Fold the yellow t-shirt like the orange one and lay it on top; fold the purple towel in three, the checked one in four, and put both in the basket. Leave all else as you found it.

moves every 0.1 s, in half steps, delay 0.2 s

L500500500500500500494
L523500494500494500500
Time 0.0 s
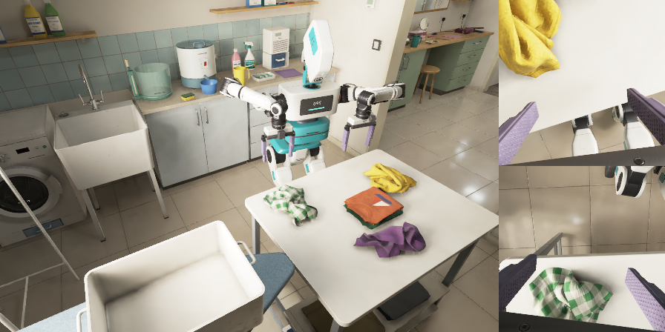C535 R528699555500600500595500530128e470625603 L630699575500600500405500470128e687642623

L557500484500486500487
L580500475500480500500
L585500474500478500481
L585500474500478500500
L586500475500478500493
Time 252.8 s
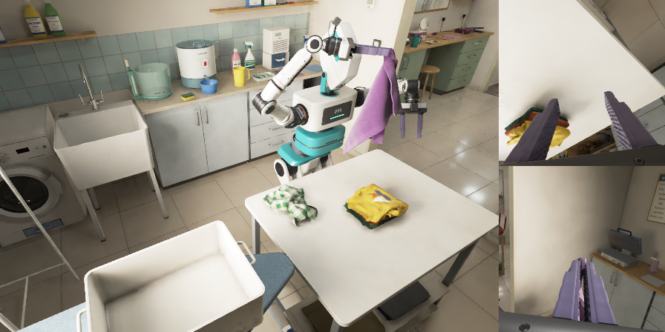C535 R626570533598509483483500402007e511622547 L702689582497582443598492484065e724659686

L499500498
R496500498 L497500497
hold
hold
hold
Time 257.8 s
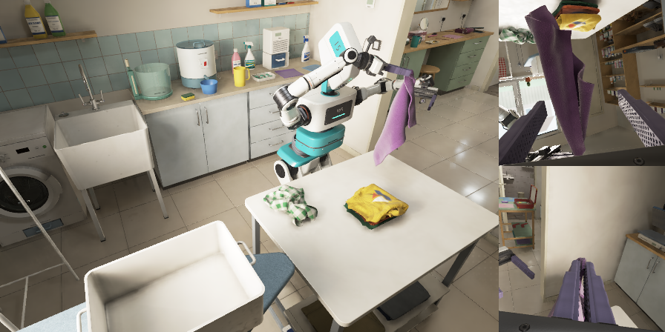C535 R662597557597526497497500400007e532615541 L706654600445517418583500444103e709670715

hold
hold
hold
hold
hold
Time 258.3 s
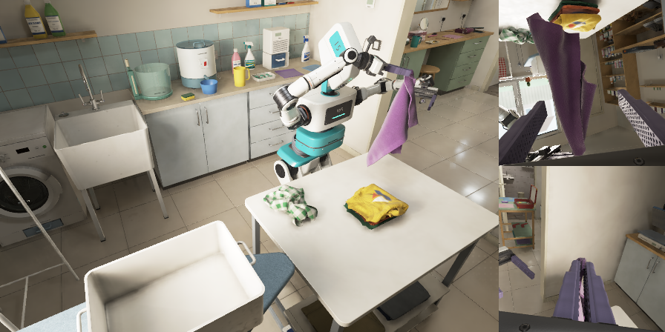C535 R662597557597526497497500400007e532615541 L706654600445517418583500444103e709670715

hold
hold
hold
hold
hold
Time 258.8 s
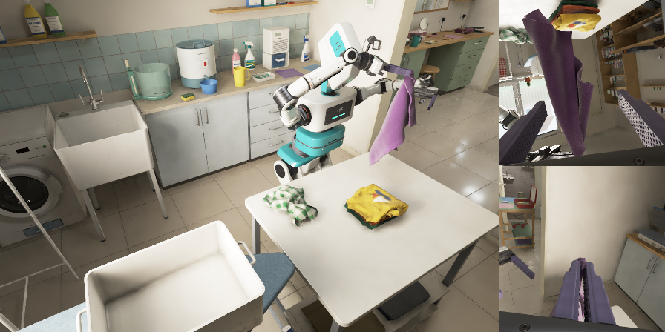C535 R662597557597526497497500400007e532615541 L706654600445517418583500444103e709670715

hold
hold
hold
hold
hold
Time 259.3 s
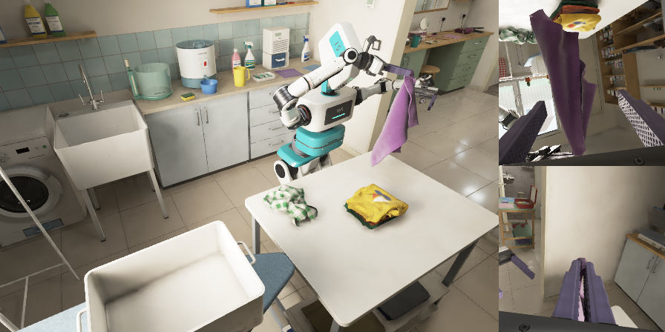C535 R662597557597526497497500400007e532615541 L706654600445517418583500444103e709670715

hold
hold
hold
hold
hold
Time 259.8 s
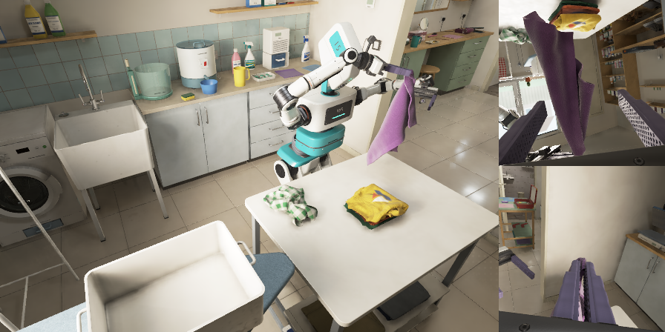C535 R662597557597526497497500400007e532615541 L706654600445517418583500444103e709670715

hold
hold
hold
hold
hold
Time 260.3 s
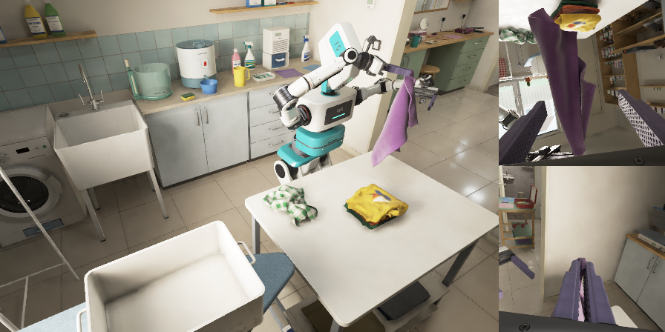C535 R662597557597526497497500400007e532615541 L706654600445517418583500444103e709670715

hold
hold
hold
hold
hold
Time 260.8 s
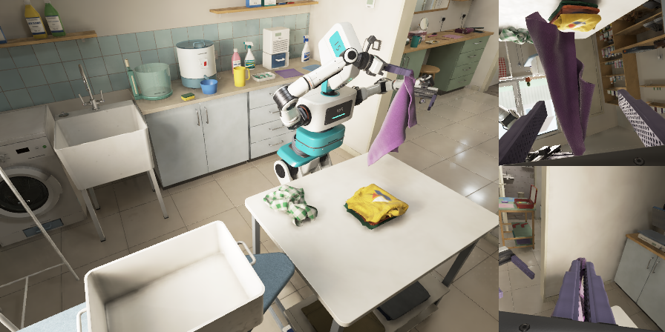C535 R662597557597526497497500400007e532615541 L706654600445517418583500444103e709670715

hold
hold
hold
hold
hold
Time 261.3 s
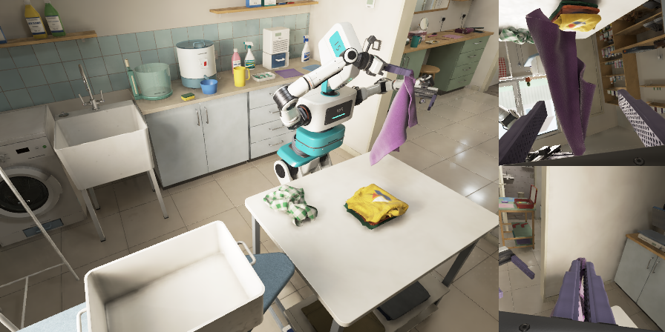C535 R662597557597526497497500400007e532615541 L706654600445517418583500444103e709670715

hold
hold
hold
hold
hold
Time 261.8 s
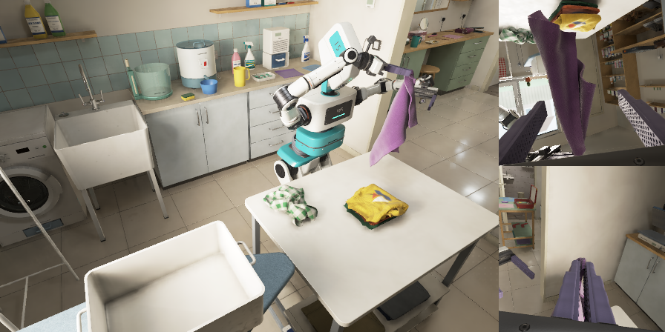C535 R662597557597526497497500400007e532615541 L706654600445517418583500444103e709670715

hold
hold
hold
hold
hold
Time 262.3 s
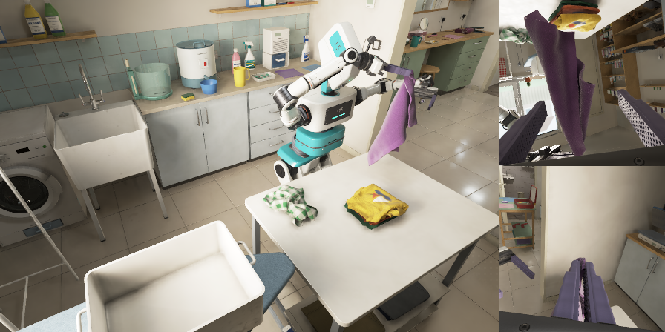C535 R662597557597526497497500400007e532615541 L706654600445517418583500444103e709670715

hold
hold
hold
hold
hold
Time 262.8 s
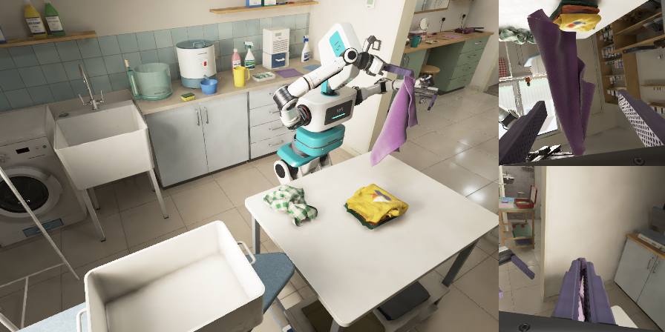C535 R662597557597526497497500400007e532615541 L706654600445517418583500444103e709670715

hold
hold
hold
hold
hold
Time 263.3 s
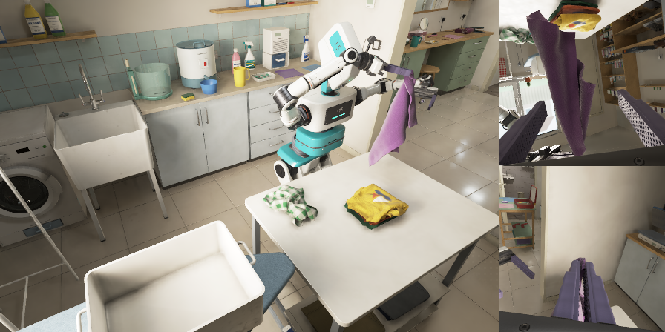C535 R662597557597526497497500400007e532615541 L706654600445517418583500444103e709670715

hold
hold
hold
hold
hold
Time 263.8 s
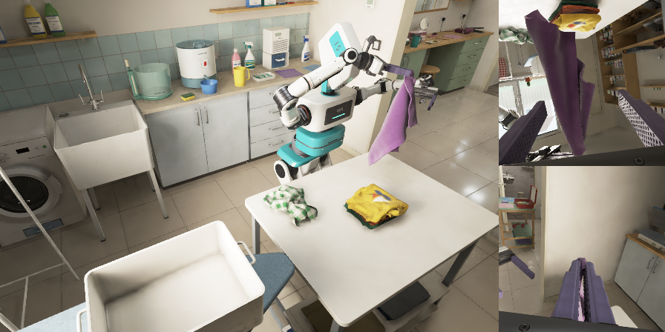C535 R662597557597526497497500400007e532615541 L706654600445517418583500444103e709670715

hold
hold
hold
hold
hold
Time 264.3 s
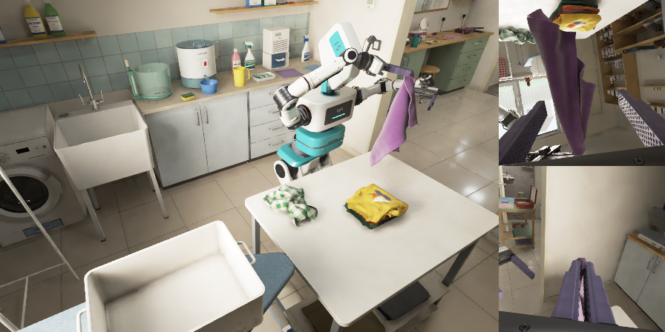C535 R662597557597526497497500400007e532615541 L706654600445517418583500444103e709670715

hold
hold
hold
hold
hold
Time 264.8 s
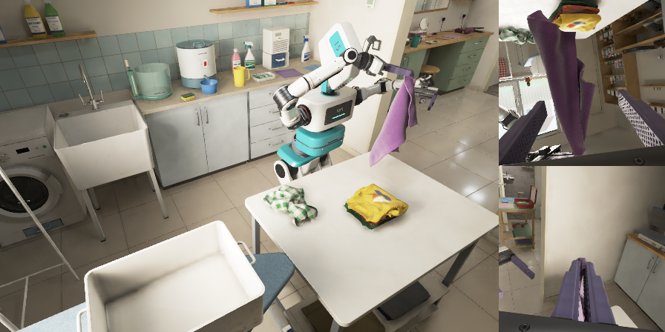C535 R662597557597526497497500400007e532615541 L706654600445517418583500444103e709670715

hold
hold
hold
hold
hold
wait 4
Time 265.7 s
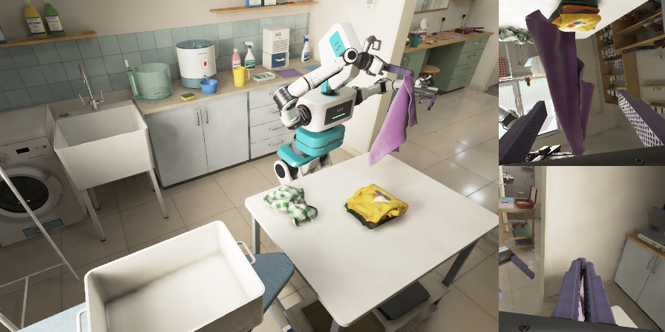C535 R662597557597526497497500400007e532615541 L706654600445517418583500444103e709670715

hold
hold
R501502502490496503500
R501504502481492508500
R501504502476490509500
R500504503476490509500
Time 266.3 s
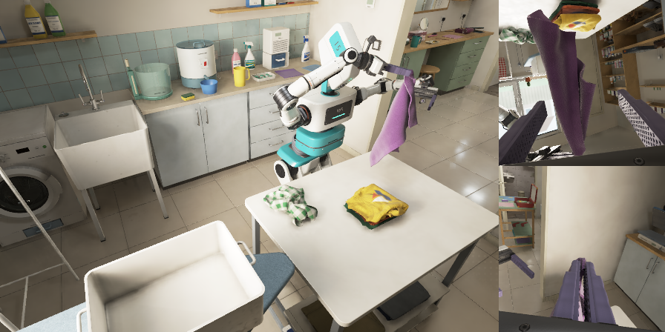C535 R662597557596526497497499400007e533615541 L706654600445517418583500444103e709670715

R498504501478490508500
R498504501478488508500
R498502501476490509500
R500504503476490509500
R500504503476490509500
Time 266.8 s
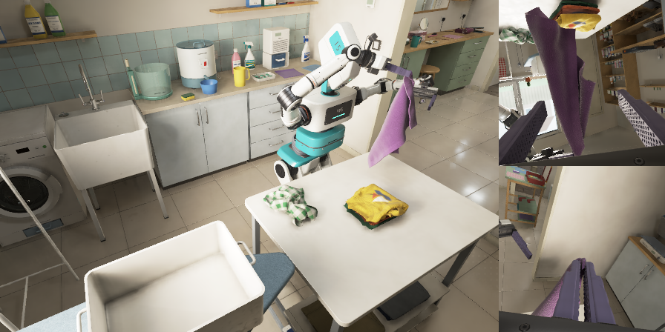C535 R662599558594534500509476403006e537615540 L706654600445517418583500444103e709670715

R500506500476490509500
R500504500476490509500
R498504501476490509500
R500504503478490508500
R500504500478490508500
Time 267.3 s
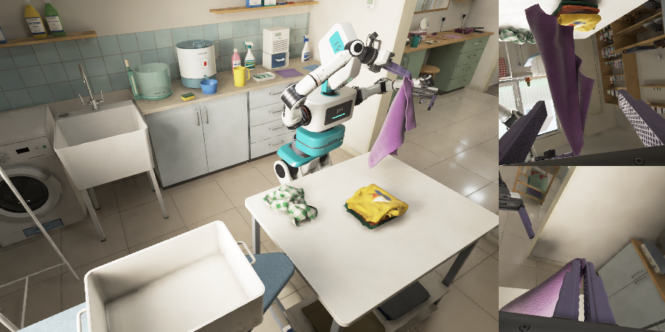C535 R661600558590543500521457412006e541614540 L706654600445517418583500444103e709670715

R499504498476490509500
R498504501476490509500e509488511
R498502501475490508500
R498502501475490508500
R500502500478488508500
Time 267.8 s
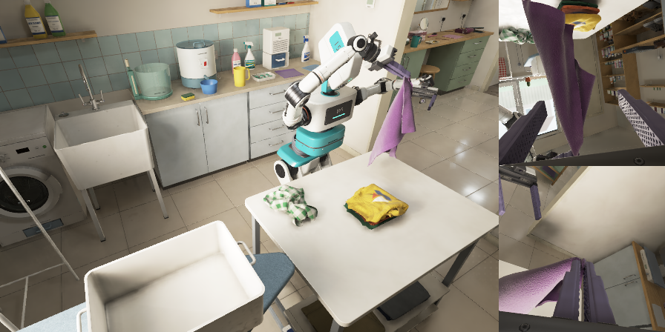C535 R661601558586550498533441426006e545612542 L706654600445517418583500444103e709670715

R501504502481484508500
R500504503482484507500
R500504503482484507500
R498504501481484508500
R500504500480484507500
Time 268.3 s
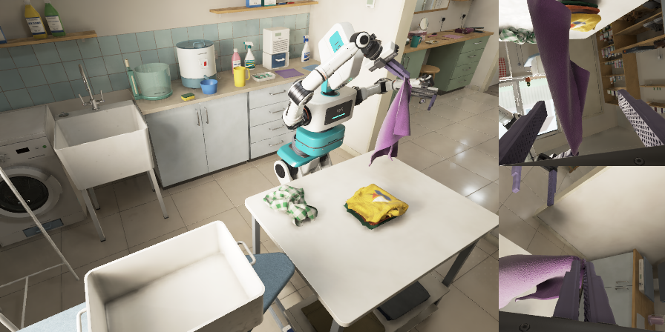C535 R661602559583556499546431444006e548611543 L706654600445517418583500444103e709670715

R498504501480484507500
R498504501481484508500
R500502503481484508500
R500504503481484508500
R498504501482484507500
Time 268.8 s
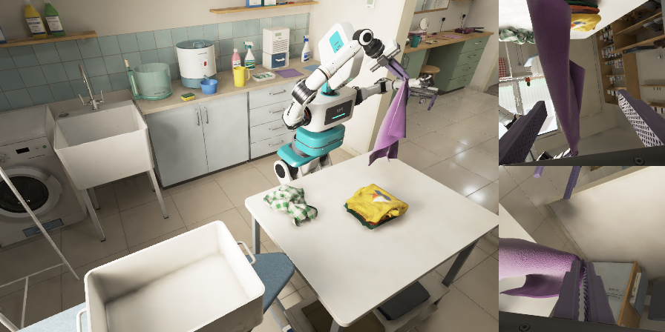C535 R661603559579561500557426463006e552610543 L706654600445517418583500444103e709670715

R500504500482484507500
R500504500480484507500
R500502500480484507500
R498502501481484508500
R498504501481484508500
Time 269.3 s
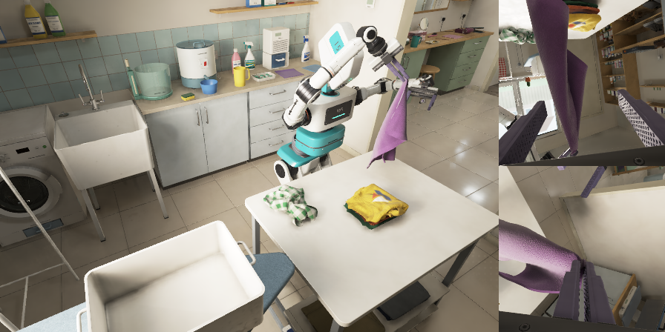C535 R661604559575567500566426486006e556609545 L706654600445517418583500444103e709670715

R498504501481484508500
R500502500480484507500
R500502500480484507500
R499502498482484507500
R498502501488490505500
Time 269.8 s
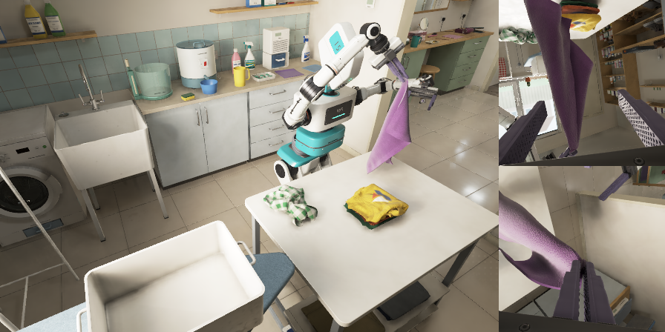C535 R661605559569572499572432512006e561608547 L706654600445517418583500444103e709670715

hold
R500500500500500500500
hold
hold
hold
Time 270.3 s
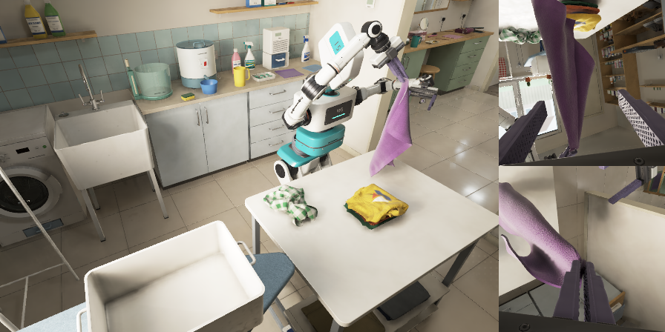C535 R660606559567574497573436524006e562607548 L706654600445517418583500444103e709670715

hold
hold
hold
hold
hold
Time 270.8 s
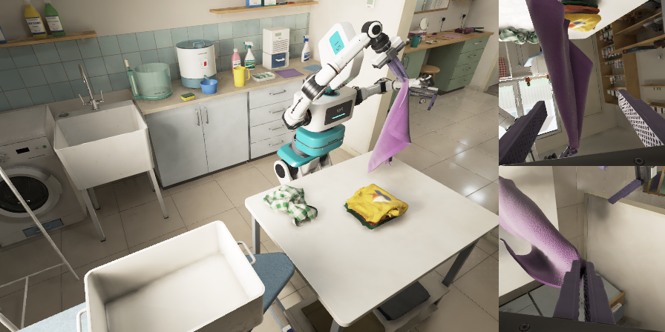C535 R660606559567574497573436523006e562607548 L706654600445517418583500444103e709670715

hold
hold
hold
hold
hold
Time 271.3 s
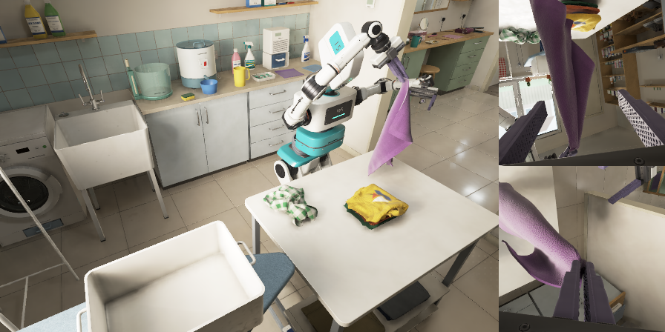C535 R660606559567574497573436523006e562607548 L706654600445517418583500444103e709670715

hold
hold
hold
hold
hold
